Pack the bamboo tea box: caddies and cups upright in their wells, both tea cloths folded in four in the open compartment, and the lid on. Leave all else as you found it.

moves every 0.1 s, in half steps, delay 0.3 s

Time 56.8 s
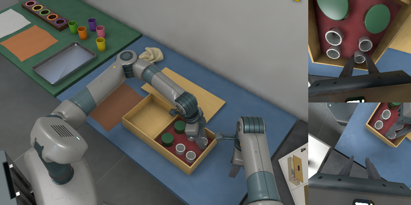C550 R572746378500600500527500596047e560687294 L555777425536593489527501596041e470717491

L498498500
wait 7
R480502502500508500500 L498498498500500500510
R458508505500518500500 L498494498500500500507
R431514510500532500500 L498476498
R413516514500540500497 L496452500
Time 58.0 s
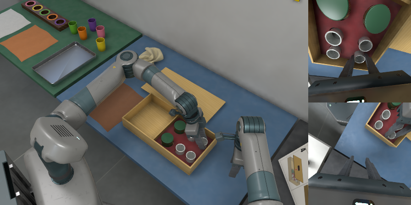C550 R572746378500600500527500596047e560687294 L554777425536593489527501596040e470717491

R401518515500546500500 L486418502502506500500
R397520516500548500497 L470398505504512504500
R395520516500548500500e491476525 L443402511507522507500
R395520516500548500500e489474529 L419424515509532511497
R395520516502548502500e488472534 L404456519512538515500
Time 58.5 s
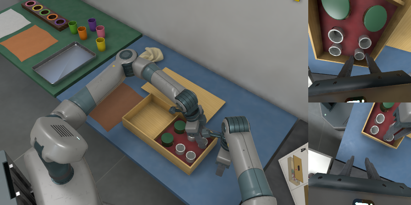C550 R558749380501600500550500587043e559684296 L554769425535593489529500596047e469711491

R395520516502548502500 L398478522514542517500
R397522516500550502500 L396492522514542517500
R399522516500548502497 L396498522514544517500e457490525
R413518514500542500500 L394498524514542517500e456488523
R429512510500532500500 L394498524514542517497
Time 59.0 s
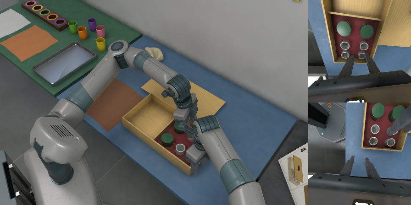C550 R537754384501600500576499565043e557678302 L537757428525596489550496586044e460705496

R456508505500520500500 L394500522512542517500
L396500522512544519500
R492500499 L398500522512542519500
L402498521514542517500
L413498518512536513500
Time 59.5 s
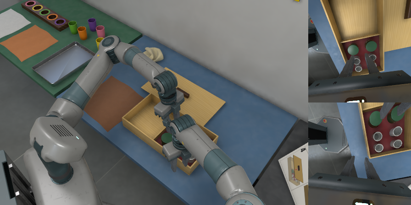C550 R522757386501600500589499545040e554674310 L516757433512599493574496567041e451703501

L429498516509528511500
L455500509
L478500505503508506500
hold
L498498498
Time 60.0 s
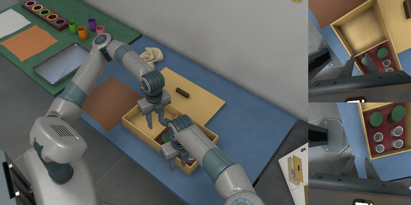C550 R522757386501600500590500544040e554674310 L498757438502600499589499546041e444703504

hold
hold
hold
hold
R500498498
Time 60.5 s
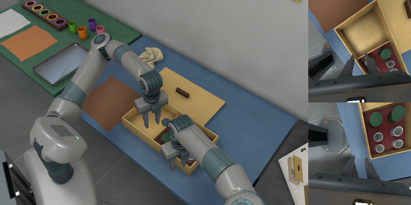C550 R522757386501600500590500544040e554674310 L497757438500600500590500544041e444703504

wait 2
B500503502
R500500498 B501512509
B501524519
R496500504500500500500 B502538529
B502549538
B502559545
R496498500 B502564550
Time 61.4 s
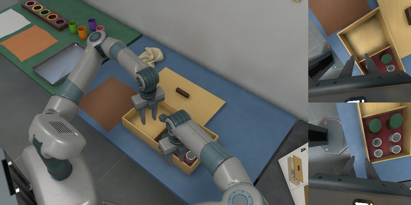C550 R515758402500600500587500549040e552674324 L486757452499600500587500549041e433703512

B502568552
B502567553
B501565551
B501560547
B502552541
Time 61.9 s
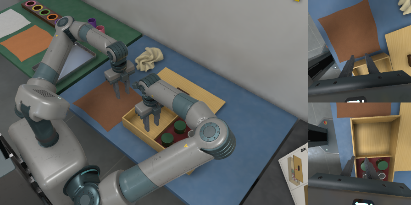C550 R490758444500600500578500563040e538674376 L454757489500600499578501563041e388702541

B502542533
B502529524
B501516513
hold
hold
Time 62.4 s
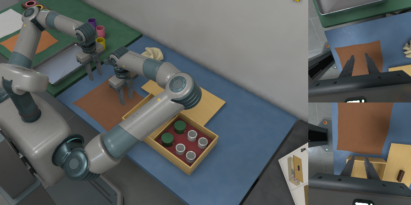C550 R464757475501600500569500573040e522674414 L422758515500600499569500572041e351702558

hold
hold
hold
hold
hold
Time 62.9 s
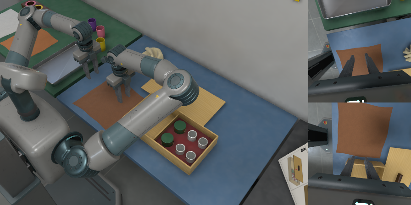C550 R463757476500600500568500573040e521674416 L421757515500600500568500573041e349702558

hold
R500522496 L500520496
R500546496 L500546496
R501576494 L502576496
R502594496 L502594496
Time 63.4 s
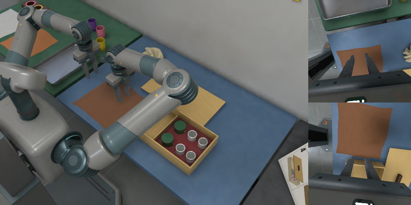C550 R463758476500600500568500573040e521674416 L421758515500600500568500573041e349703558

R501602494e515556526 L504602496
R501604494500502500500e513556529 L501602494502500500500
R499588494e511550525 L501588494
R499568494e510542519 L500568496
R500542496e507528511 L500540496
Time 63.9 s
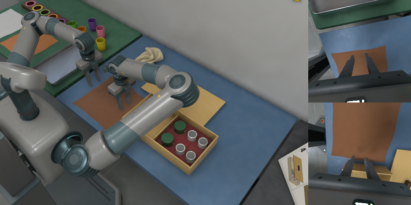C550 R463776475500600500568500573040e523684421 L421776515500600500568501573041e350714560

R500520496500500500460e505516506 L500520498500500498460
R500504498e502506502 L500504498
Re502504500 L500500498500500500500
hold
hold
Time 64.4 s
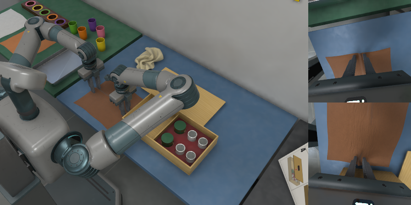C550 R463785475500600500569500573003e524689424 L421785515500600500568500573002e350719560

hold
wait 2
R500478498 L500478498
R500454498 L500452498
R495422494 L497420494
R491404489e491446471 L491402489e497438494
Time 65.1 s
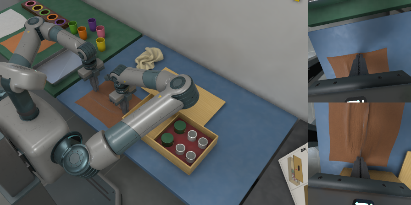C550 R463784475500600500569500573003e524688423 L421785514500600500568500573002e350719560

R479396478e486438469 L479396476e495432493
R468400465e482436470 L468400465e491434491
R456410453e480440470 L458410452e489438491
R452420447e479444474 L452420447
R459434456 L459434454
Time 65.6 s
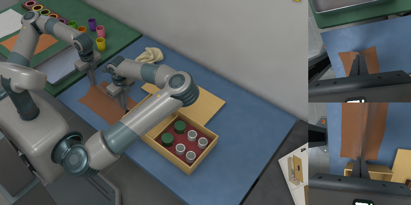C550 R461767473500600500569500573003e522678418 L419767512500600500568499573002e349707559

R477450472 L477450472
R509482507 L509482507
R539514538500500502500 L539514540
R557542560 L557542560
R564554567e521552522 L564554567
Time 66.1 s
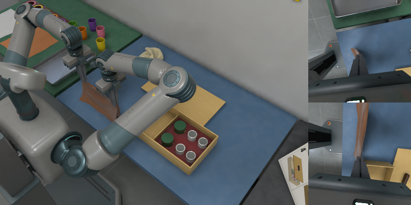C550 R454754466501600500569500573003e518669414 L413754505500600500568500573002e347698557

R564560565 L562560565
R562562563 L560564564
R559568562 L559568562
R559570562 L559570562
R559572560 L559572562e529544503
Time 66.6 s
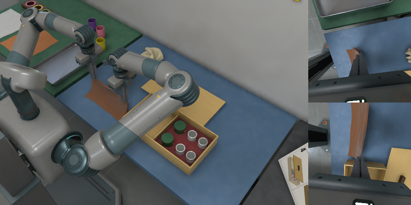C550 R466764479499600500569501573003e523679418 L425764518499600499568501573002e352707559

R557570558 L557570560e530538501
R550562551 L552562552
R541550544 L543550543
R527532527 L527532527
hold
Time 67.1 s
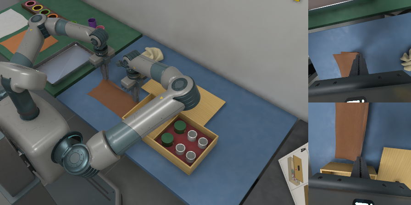C550 R478779491499600500569501573003e525691423 L437779530499600499568501573002e358716560

hold
hold
hold
hold
hold
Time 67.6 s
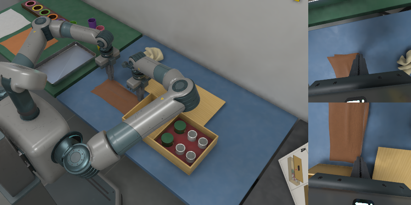C550 R482783495500600500569500573003e526694425 L440783534500600500568500573002e359718560

R498498498500500500525 L500498498500500500525
R498496498 L500496498
hold
R500490498e496492502 L500490498
R500470498 L500470498
R498444498500498500500 L500444500
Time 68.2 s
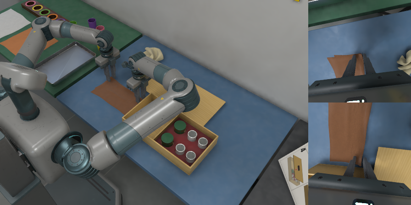C550 R482783495500600500569500573028e525694425 L440783534500600500568500573027e359718560

R490422501500488500500 L507414507
R482414502500474500505 L514398520500500500503
R474430505500462500500 L536410548
R468452506500456500504 L555438576500498500500
R467474508500452500500 L571470596e557486487
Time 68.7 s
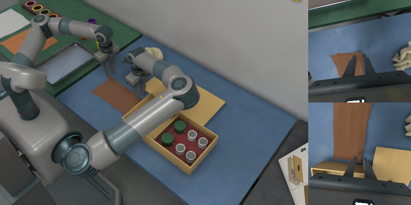C550 R480771495500600500563500578033e524688424 L442769536500600500568500573030e360713559

R467484508500452500503 L579488608500496500503
R467490508500452500500 L579496610502496500500
R465494508500452500503e485504526 L579498612
R467498508500452500500 L579500610504496500500
R467498508500450500503 L577500608504496498503
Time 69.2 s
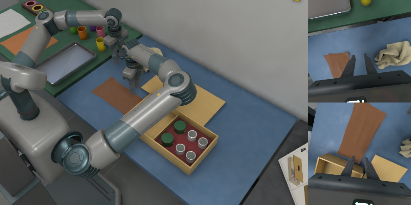C550 R474766497500600500537500593038e521687427 L455764554499600499567501574033e371709556

R467498508500450500500 L567500593
R466498506500452500503 L553500574
R464498506500452500500 L534500546e560496475
R465498508500452500503
R465498508500452500500
